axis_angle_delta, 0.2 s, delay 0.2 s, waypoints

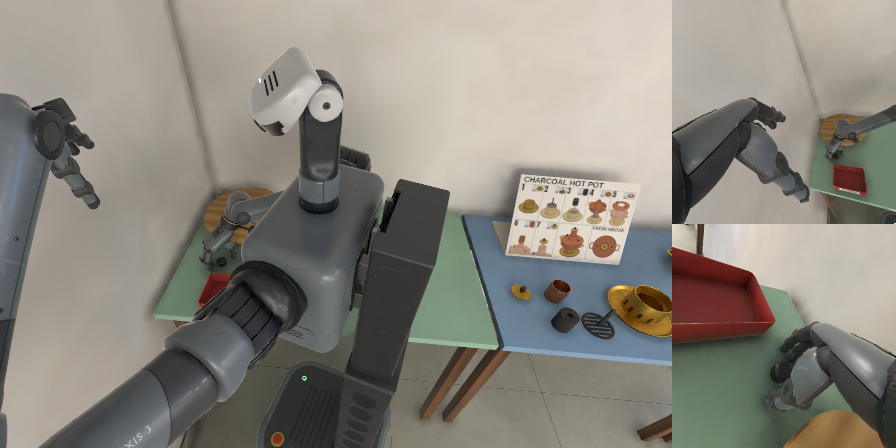R 478 -181 776, 0 -1 -100, 56 83 0, 64, tips 17 6 123, 28 91 124, 6 83 124, -13 40 66. L 360 150 1381, 0 -33 -94, -77 61 -21, 96, tips 17 13 122, 29 -106 123, 6 -107 125, -18 -107 121. Base. Camera -117 413 1678, 23 -70 -68, -94 -35 5

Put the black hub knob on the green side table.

right position: 0.0 0.0 2.4; rotation: -0.41 0.86 -0.29 0.4; gripper: 6.1; thumb: 0.0 0.2 0.0; index: -0.1 -0.5 0.0; middle: 0.0 0.3 0.1; ring: 0.0 0.0 0.0
left position: 0.0 0.0 0.0; thumb: 0.0 0.0 0.0
